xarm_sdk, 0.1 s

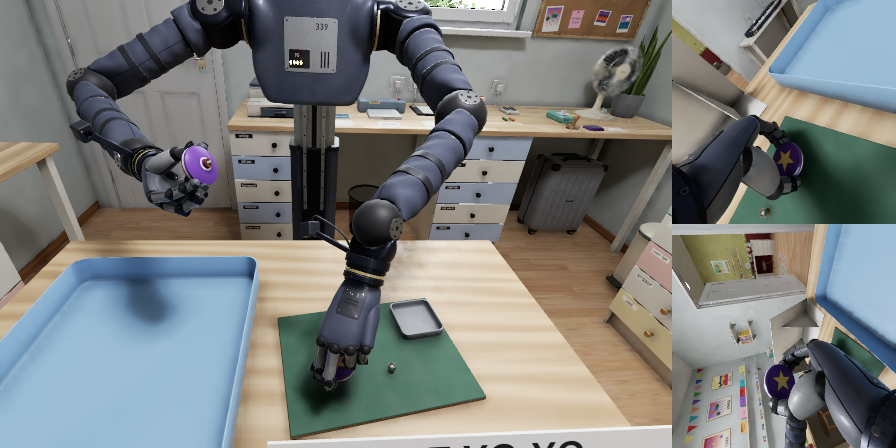R 575 -132 305, 25 83 50, 82 8 -56, 48, tips 14 17 124, 22 82 128, 6 79 125, -10 43 56, -22 42 51. L 692 74 42, -1 0 -100, -92 38 1, 47, tips 15 -14 124, 24 -76 126, 6 -76 126, -10 -43 56, -22 -41 51. Base. Camera 1038 57 504, -85 2 -52, 0 100 4
right.set_servo_cartesian([574.7, -131.8, 305.3, -48.6, -41.6, -47.4])
right.set_gripper_position(427)
right.move_thumb(14.3, 17.3, 123.9)
right.move_index(21.9, 81.7, 127.8)
right.move_middle(5.9, 79.4, 124.6)
right.move_ring(-9.8, 43.1, 55.9)
right.move_little(-21.9, 42.2, 50.8)
left.set_servo_cartesian([691.8, 73.8, 42.1, 179.4, -0.1, -112.6])
left.set_gripper_position(419)
left.move_thumb(14.8, -13.6, 124.4)
left.move_index(23.6, -75.6, 125.8)
left.move_middle(6.2, -76.4, 125.5)
left.move_ring(-9.9, -42.9, 55.6)
left.move_little(-21.7, -41.4, 50.7)
base.move(0.0, 0.0, 0.0)

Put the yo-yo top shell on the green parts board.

right.set_servo_cartesian([574.5, -130.9, 306.1, -48.5, -41.6, -47.4])
right.set_gripper_position(297)
right.move_thumb(15.0, 50.1, 114.0)
right.move_index(21.2, 78.5, 127.6)
right.move_middle(5.2, 52.2, 114.4)
right.move_ring(-9.9, 43.3, 55.9)
right.move_little(-21.6, 42.2, 50.7)
left.set_servo_cartesian([692.6, 73.6, 26.8, 180.2, 0.0, -112.9])
left.set_gripper_position(289)
left.move_thumb(18.3, -51.6, 113.5)
left.move_index(21.2, -54.0, 120.6)
left.move_middle(5.8, -56.8, 119.1)
left.move_ring(-10.2, -42.3, 55.8)
left.move_little(-21.0, -40.6, 51.3)
base.move(0.1, 0.0, 0.0)
